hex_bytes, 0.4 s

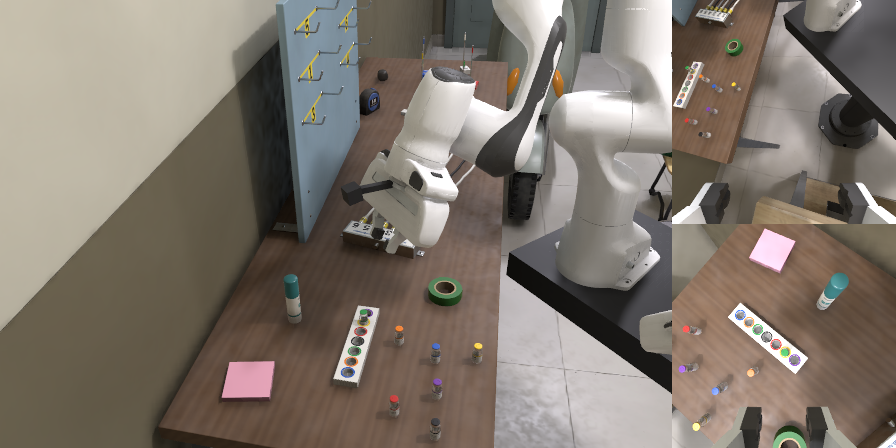R 52 603 846, -38 90 -22, -42 4 91, 32. L 390 531 505, -14 78 61, 98 19 -3, 80. Camera 782, -3 56 83, 100 5 0

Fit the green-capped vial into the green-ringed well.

82C80797E7A078888298D7F98037FA800800800000
